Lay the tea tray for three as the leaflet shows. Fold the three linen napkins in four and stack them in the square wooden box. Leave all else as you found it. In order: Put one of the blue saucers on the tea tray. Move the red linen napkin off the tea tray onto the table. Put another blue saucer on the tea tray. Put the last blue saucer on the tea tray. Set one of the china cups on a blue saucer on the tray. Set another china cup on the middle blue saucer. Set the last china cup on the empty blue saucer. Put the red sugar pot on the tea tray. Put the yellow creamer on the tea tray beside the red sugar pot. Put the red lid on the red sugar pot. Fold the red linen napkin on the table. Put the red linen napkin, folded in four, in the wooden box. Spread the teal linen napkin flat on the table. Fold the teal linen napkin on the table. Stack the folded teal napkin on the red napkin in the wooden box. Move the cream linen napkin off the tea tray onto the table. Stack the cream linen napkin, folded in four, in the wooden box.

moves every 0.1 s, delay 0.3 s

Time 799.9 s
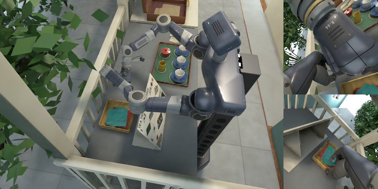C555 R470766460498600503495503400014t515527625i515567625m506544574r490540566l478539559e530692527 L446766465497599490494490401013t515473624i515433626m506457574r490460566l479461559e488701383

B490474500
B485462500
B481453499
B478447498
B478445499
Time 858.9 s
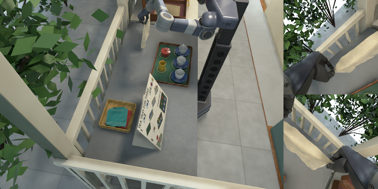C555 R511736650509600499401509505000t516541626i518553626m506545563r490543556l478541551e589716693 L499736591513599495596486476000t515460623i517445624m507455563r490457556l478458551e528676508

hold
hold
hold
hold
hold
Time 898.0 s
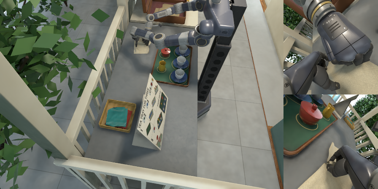C555 R507811616490599501485499401000t516539623i516555624m507545563r490543556l478542551e581757676 L483810622494600500486500401055t515501624i515405626m506457574r490460566l478461560e528738539

L501501499
L502503499
L502504498
L501503498
L501502499
hold
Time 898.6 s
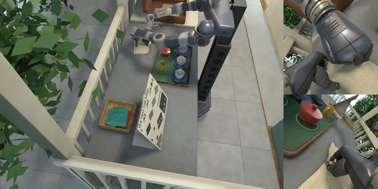C555 R507811616490599501485499401000t516539623i516555624m507545563r490543556l478542551e581757676 L483811622494600500486500401055t515501624i515405626m506457574r490460566l478461560e528739540

hold
L501501499500500500500
Lt499498500i500503500
Lt500495501i500504501
Lt500490501i500508501m500500497r500499498l501499498
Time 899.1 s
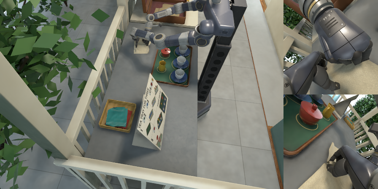C555 R507811616490599501485499401000t516539623i516555624m507545563r490543556l478542551e581757676 L483811622494600501486500401055t515501624i515405626m506457574r490460566l478461560e529740540

L501501499t501488501i501511501r500500497
Lm500500497l501499497
L502502499t501493500i501507500m500500497r500500497
Lt500494500i500506500m500500497r500500497l500500498
L502503499t500493499i500507499m500500497r500500497l500500498
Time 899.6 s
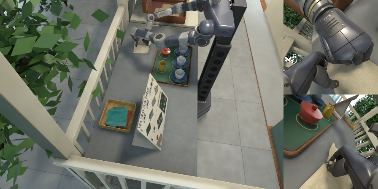C555 R507811616490599501485499401000t516539623i516555624m507545563r490543556l478542551e581757676 L483811622494600501486500401041t515491625i515413626m506456571r490460563l479460557e529739541

Lt500493499i500507499m500500497r500500497l500500498
L502502500t501492499i501508499m500500497l500499498
L502502500t501493499i501507499r500500498l500500498
Lt501497500i501503500m500500501r500500501l501500500
L502502499t500504500i500498500m500500505r500500503l500500503
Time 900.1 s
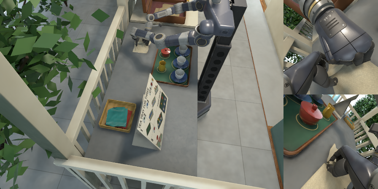C555 R507812616490599501485499401000t516539623i516555624m507545563r490543556l478542551e581757676 L483811623494600501486500401030t515483624i515421625m506456566r490460559l479459554e529740541

Lt500508501i500494501m500500506r500500504l500501504
L502502499t500509501i500494501m500500506
Lt500508500i500493500m500500504r500500502l500500502
Lt500506500r500500502l500500502
Li500495500
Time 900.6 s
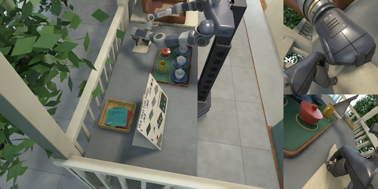C555 R507811616490599501485499401000t516539623i516555624m507545563r490543556l478542551e581757676 L483811623494600501486500401034t515487625i515419625m506457572r491460562l479461557e529739542

Lt501500500i500500501r499500503l500501502
Lt501493500i500507501m500500499r499500501l501500500
L501502499t501488499i501512499m500500497r500499498l501500498
Lt501488499i501513499r500500497
L502502499t501490499i501510499m500500497r500500497l501500497
Lt500493499i500507499m500500497r500500497
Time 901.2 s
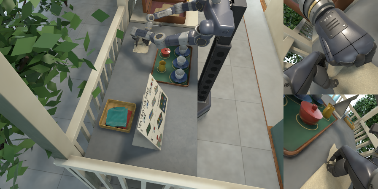C555 R507811616490599501485499401000t516539623i516555624m507545563r490543556l478542551e581757676 L483811623494600502486501401036t515488624i515417626m506457573r490460565l479461559e529740542

Lt500496500i500504500m500500497l500500498
Lt500499500m500500497r500499497l500500498
Lr500499498l500499498
Li500501500r500499500l500499500
Lm500500502r500500502l500500501
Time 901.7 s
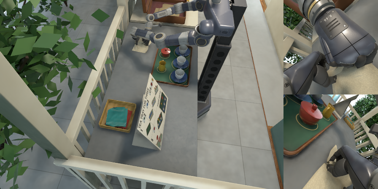C555 R507811616490599501485499401000t516539623i516555624m507545563r490543556l478542551e581757676 L483811624494600501486501401019t515477623i515429625m506456568r490460561l479461555e529740542

Lt500501501i500500501
Lt500502501i500499501m500500503r500500502l500500502
Lt500504501i500496501m500500504r500500503l500500503
Lt500505500i500495500m500500502r500500505
Lt500505500i500494500m500500502r500501503
Lt500504500i500494500m500500502r500500502l500500501
Lt500503500m500500503l500500501
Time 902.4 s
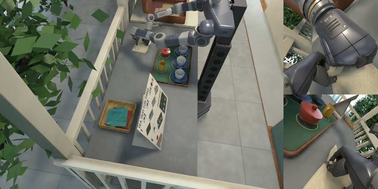C555 R507811616490599501485499401000t516539623i516555624m507545563r490543556l478542551e581757676 L483811624494600501486501401022t515480624i515428625m506457572r490459564l478460558e529739542

Li500495500
Lt501500500i500498500l501501501
L502502499t500494500i500504500m500500499
L503501499t501490499i501509499m500500497r500500497l501500498
Lt501489499i501510499
Lt501491499i501509499m500500497l501500497
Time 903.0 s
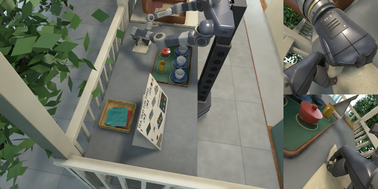C555 R507811616490599501485499401000t516539623i516555624m507545563r490543556l478542551e581757676 L483811624494600501486501401027t515483624i515424625m506457574r490460566l479461559e529740542

Lt500496500i500504500m500500497r500500497l500500498
Lt500495499i500505499m500500497l500500498
Lt500497500i500503500m500500497r500500497l500500498
Lt500495499i500505499m500500497r500500497l500499498
L502500499t500496500i500505500m500500497l500499498
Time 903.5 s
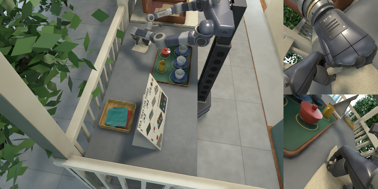C555 R507811616490599501485499401000t516539623i516555624m507545563r490543556l478542551e581757676 L484811624494600501486500401011t516471623i516434624m506457569r491460561l479461555e529740542

L503500499t500495499i500505499m500500497r499499497l500499498
Lt500496499i500505499l500499498
Lt500496499m500499498
Lt500499500i500501500r500499499l500499499
L502499499t500498500i500502500m500499499
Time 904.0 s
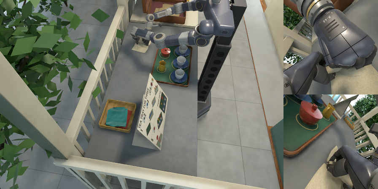C555 R507811616490599501485499401000t516539623i516555624m507545563r490543556l478542551e581757676 L484811624494600501486500401001t516465622i516440623m507457564r490459557l478459552e529740542

Lt500497500i500503500r500498499
hold
Lt500496499i500504499m500499500
Lt500498500i500503500
Lt500500501i500501500
Lt500502501i500499501m500501502r500501501l501501501
Lm500501504r500501503l501501502
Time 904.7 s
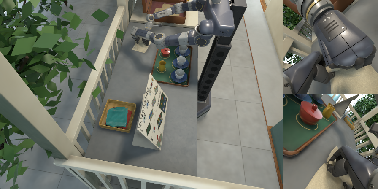C555 R507811616490599501485499401000t516539623i516555624m507545563r490543556l478542551e581757676 L484811624494600501486500401000t515462623i516443624m507455563r490457556l478458551e529740541

Li500498501m500501505r500501504l501501503
Lm500500504r500501504l500501503
Lt500497499i500503499
Lt501493498i501506498m500500499r500500499l500500499
Lm500500497r500500497
Ll501499498
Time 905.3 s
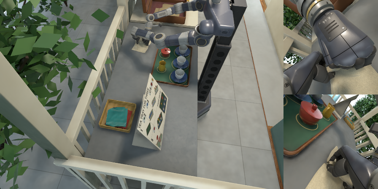C555 R507811616490599501485499401000t516539623i516555624m507545563r490543556l478542551e581757676 L484811624494600501486500401000t515463623i516443624m507456568r490459561l479460555e529739541

Lm500500497r500499497l500499498
hold
Lm500499498l500499498
R501498499 L502498499r499499499e499496501
R501495499 L502495499
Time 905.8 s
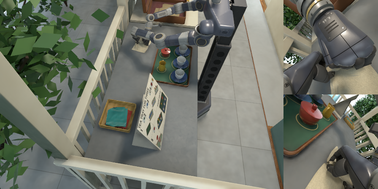C555 R507811616490599501485499401000t516539623i516555624m507545563r490543556l478542551e581757676 L484811624494600501486500401000t515461623i517445624m507456564r490458557l478459552e529740542

R500490499 L501490499
R501486499 L501485499
R501483499 L501482498
R501481499 L502481498
R500481498 L501481497
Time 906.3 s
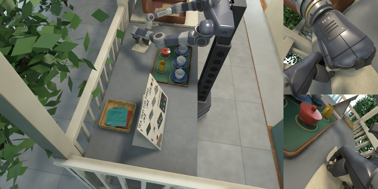C555 R507809616490599501485499401000t516539623i516555624m507545563r490543556l478542551e581756677 L484809624494600501486500401000t516461623i517445623m507455563r489457556l478458551e528737540

R499482496501499499500 L499481496499499500500
R498482495501498498500e488486500 L498482495498498499500
R498482495500497498500 L497483493498498499500
R497483494500497499500 L497483492498498500500
R497483494501497499500 L497482493498498500500
